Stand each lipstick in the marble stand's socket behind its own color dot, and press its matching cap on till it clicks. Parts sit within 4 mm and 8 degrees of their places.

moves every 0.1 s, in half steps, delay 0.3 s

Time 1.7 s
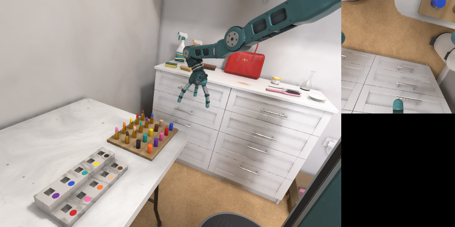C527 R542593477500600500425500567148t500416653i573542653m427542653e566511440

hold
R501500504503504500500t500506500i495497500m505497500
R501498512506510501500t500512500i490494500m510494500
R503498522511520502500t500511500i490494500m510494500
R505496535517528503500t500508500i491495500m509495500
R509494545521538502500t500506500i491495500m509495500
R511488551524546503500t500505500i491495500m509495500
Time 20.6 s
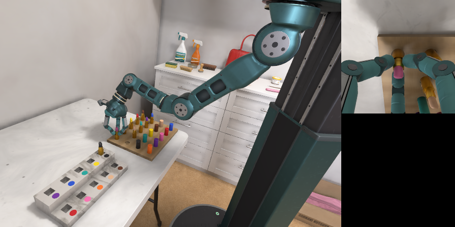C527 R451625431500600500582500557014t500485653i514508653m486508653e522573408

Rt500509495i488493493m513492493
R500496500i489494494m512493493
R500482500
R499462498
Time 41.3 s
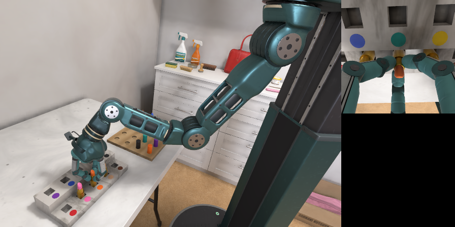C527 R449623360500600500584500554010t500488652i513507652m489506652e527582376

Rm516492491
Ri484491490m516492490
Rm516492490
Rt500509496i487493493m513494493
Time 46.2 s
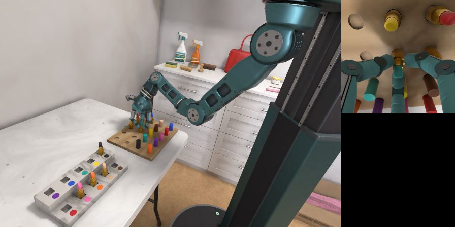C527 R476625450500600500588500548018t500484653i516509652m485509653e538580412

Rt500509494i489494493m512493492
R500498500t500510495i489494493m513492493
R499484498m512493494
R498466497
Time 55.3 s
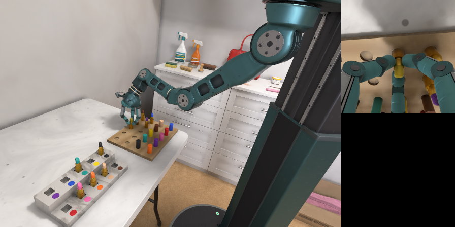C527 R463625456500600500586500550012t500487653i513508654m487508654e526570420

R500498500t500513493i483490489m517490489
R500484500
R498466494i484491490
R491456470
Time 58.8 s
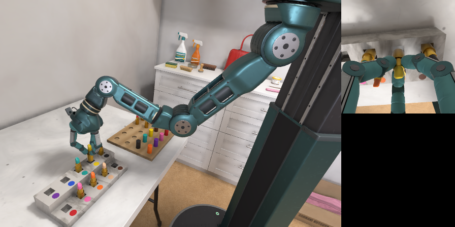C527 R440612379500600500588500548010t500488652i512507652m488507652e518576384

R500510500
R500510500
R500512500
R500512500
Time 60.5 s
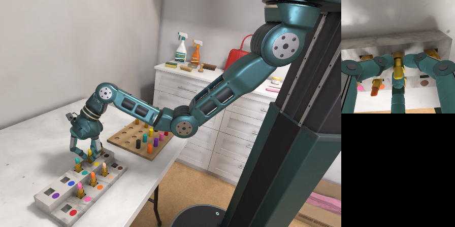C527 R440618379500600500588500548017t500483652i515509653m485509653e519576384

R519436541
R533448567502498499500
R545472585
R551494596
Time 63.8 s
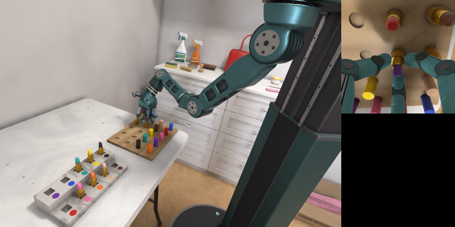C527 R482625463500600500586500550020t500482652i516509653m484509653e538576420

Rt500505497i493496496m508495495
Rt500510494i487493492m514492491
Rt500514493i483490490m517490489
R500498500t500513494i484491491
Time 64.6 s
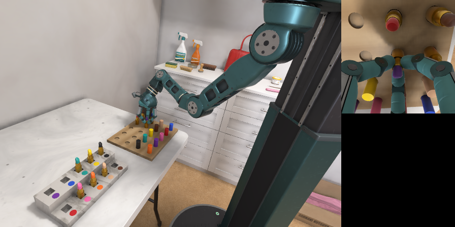C527 R482625463500600500586500550010t500486652i511506652m489506652e538576420

R468430437
R459448417t500510495i488493493m513492492
R453468406t500511495i486492492m515491491
R452480404t500509496i489494494m512493493
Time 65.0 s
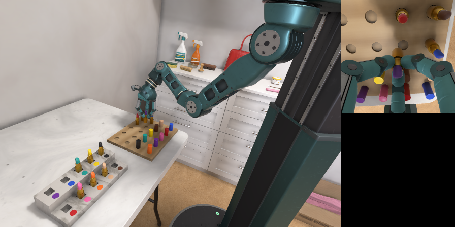C527 R480612459500600500586500550010t500486652i511507652m489507653e536576420

R451486402
R451486402
R451486402498502501500
R453488401
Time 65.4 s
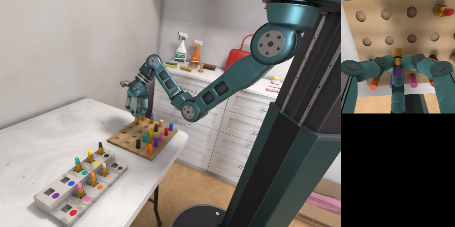C527 R472605442500600501586500551010t500486652i511507652m489506653e531577411

R451488402
R451486402
R451486402
R451486402500502500500
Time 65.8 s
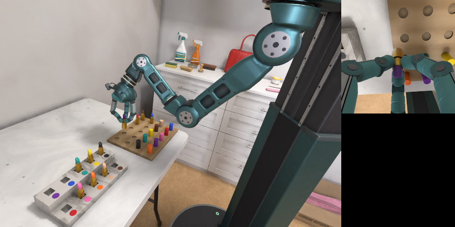C527 R460601418500600500587500550010t500486652i511507652m489506653e526578402

R451486402
R451486402
R452486404
R451484402
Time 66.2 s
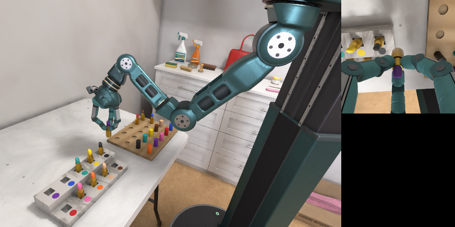C527 R450599397500600500587499549010t500486652i511507652m489506653e519576392

R451486402
R451488402i489493494m512492493
R451492402500502503500t500511495i487492493m514491492
R452502404t500512494i486491491m515490490
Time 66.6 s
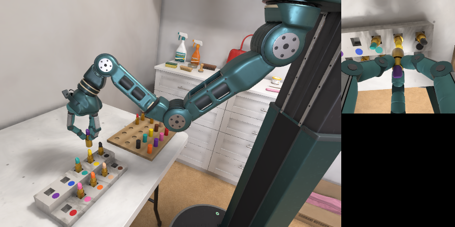C527 R439595376501600500587499549010t500486652i511507652m489506653e512570382

R459528417t500513494i485490491m516490490
R467552433m516490490
R479566456m516490490
R488568479
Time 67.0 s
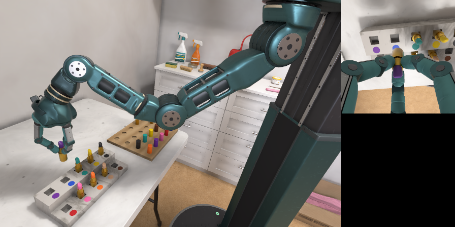C527 R430594358500600500588500548010t500486652i511507652m489506653e504562371

R495556493
R498536501
R501518502t500510495i488492493m514491492
Rt500509495i490493494m511492493
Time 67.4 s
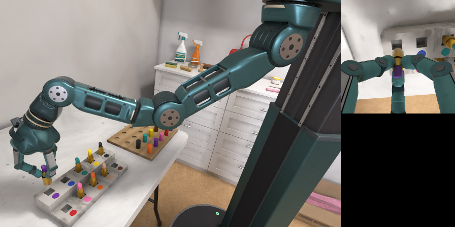C527 R423607344500600500588500548010t500486652i511506652m489506652e503559366

R500500500i490493494m511492493
Rt500509496i490493494m511492493
Ri490493494m511492493
R500504500
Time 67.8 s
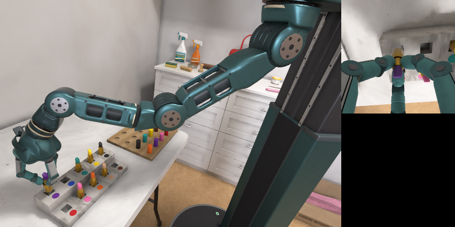C527 R423612344500600500588500548010t500486652i511507652m489506653e504560366

R500508500
R500510500
R500510500
R500510500
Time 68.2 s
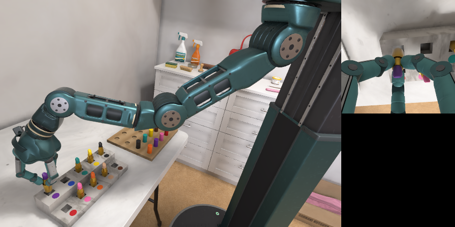C527 R423612344499600500588500548010t500486652i511507652m489506653e503560366

R500512500
R500512500i490493494m511492493
R500510500i490493494m511492493
R500510500i490493494m511492493
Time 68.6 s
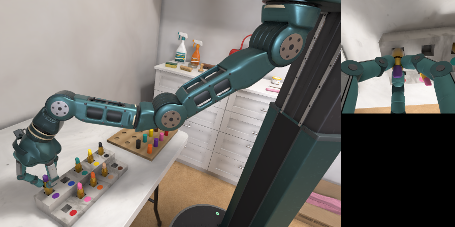C527 R423614344500600500588500548010t500486652i511507652m489506653e503560366

R500510500i490493494m511492493
R500506500i490493494m511492493
Ri490493494m511492493
Ri490493494m511492493
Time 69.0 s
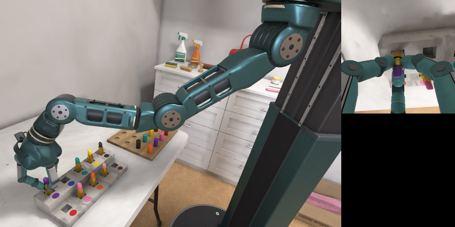C527 R423617344500600500588500548010t500486652i511507652m489506652e504560366

Ri490493494m511492493
Rt500507497i493495496m508494495
R500502500t500502499i497498499m503498499
Rt500499500i501500500m499500500
Rt500499500
Rt500498500i501501500m499501500
Rt500498500i502501500m498501500
R500498500t500494500i505503500m494504500
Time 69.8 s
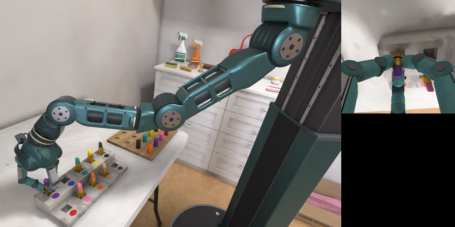C527 R423618344499600500588501548012t500485652i512507653m488507653e504560366

R500488500t500490500i510506500m490506500
R501476502t500490500i510506500m489506500
R502460506t500493500
R504446517
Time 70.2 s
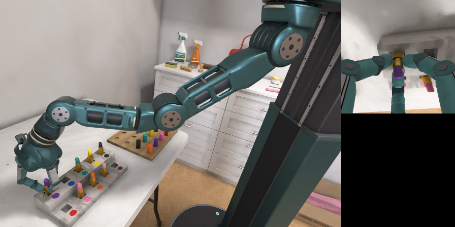C527 R423618344500600500588500548019t500481653i515509652m485509653e504560366

R514446541
R525456568
R534474586500498497500
R535488595500496497500
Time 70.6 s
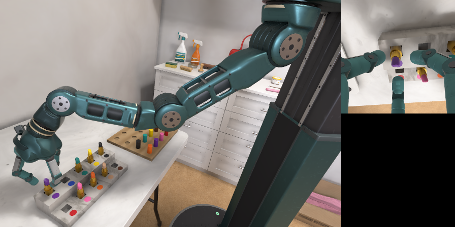C527 R424610346499600500588501548041t500471653i524514653m475514653e504561367

R536500600
R536506600500498500500
R536506600500498500500
R537506598
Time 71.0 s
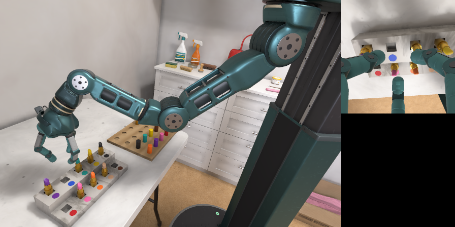C527 R430603363500600500587500549042t500471653i525514653m474515653e508567376

R536506600500498497500
R536506600500496497500
R536506600
R537506598500498500500
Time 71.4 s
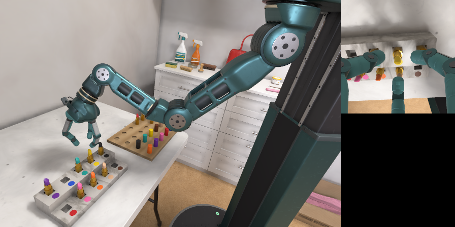C527 R437604382499600500586501550042t500471653i525514653m474515653e514572386

R537504598500498500500
R536504600
R534506598502498499500
R534506598502496499500
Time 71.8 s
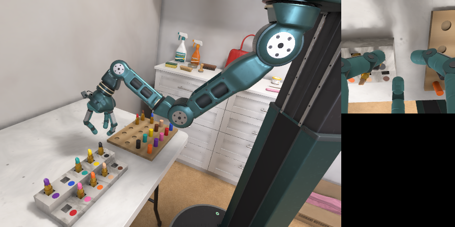C527 R445606403500600500585500552042t500471653i525514653m474515653e519574397

R536506600
R536506600500498500500
R537504598500498500500
R537504598
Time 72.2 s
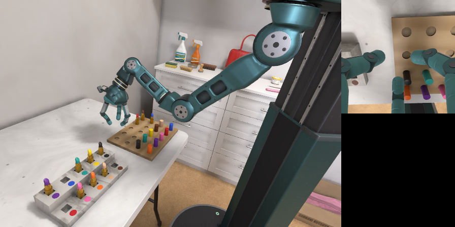C527 R454607427500600500584500554042t500471653i525514653m474515653e522574407

R536508597500498500500
R534510594
R529516580502498499500
R523520564502498499500
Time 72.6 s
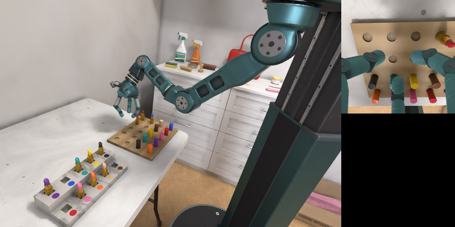C527 R460608446500600500584500555042t500471653i525514653m474515653e525570418

R516522540
R507518520
R502512506
hold
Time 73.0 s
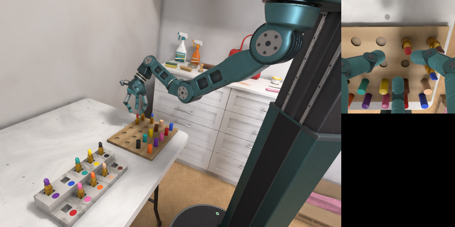C527 R468611466500600500583500556042t500471653i525514653m474515653e526564428

hold
hold
R500518500t500505500i496497500m505497500
R500534500
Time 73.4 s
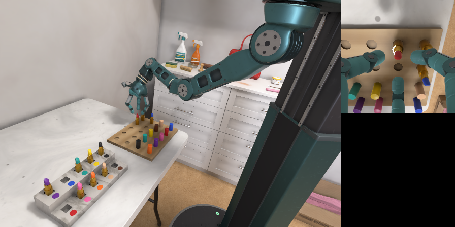C527 R469614469500600500583500556042t500471653i525514653m474515653e527563429

R500542500t500505500i495497500m505497500
R500540500t500505500i495497500m505497500
R500532500t500505500i495497500m505497500
R500520500t500505500i495497500m505497500
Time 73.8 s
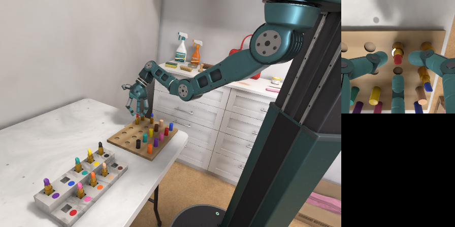C527 R469619469500600500583500556033t500475653i521512653m478513653e527563429

R500508500t500505500i495497500m506497500
Rt500505500i495497500m506497500
Rt500505500i495497500m506497499
Rt500505500i495497500m506497499
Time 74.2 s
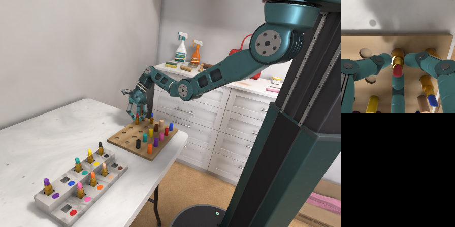C527 R469625469500600500583500556022t500481653i516509653m483510653e527563429

Rt500503498i495497497m505497497
Rt500508495i489494493m511493493
Rt500513493i484491489m517490489
R499498498t500513493i484491489m517490489
R499482498i484491490
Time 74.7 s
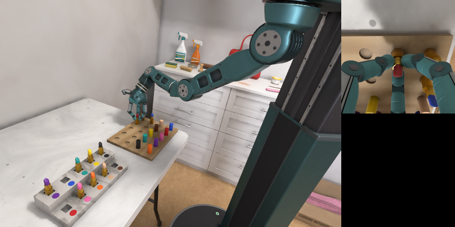C527 R469625469500600500583500556012t500485653i512507653m488507653e527563429

R498462494
R493444473
R488438448
R482448422
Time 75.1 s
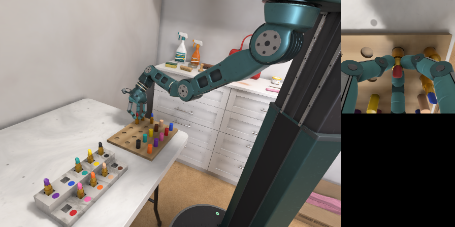C527 R469622469500600500583500556010t500486652i511506652m489506652e527563429

R479462404
R476474397
R475478395
R475480395
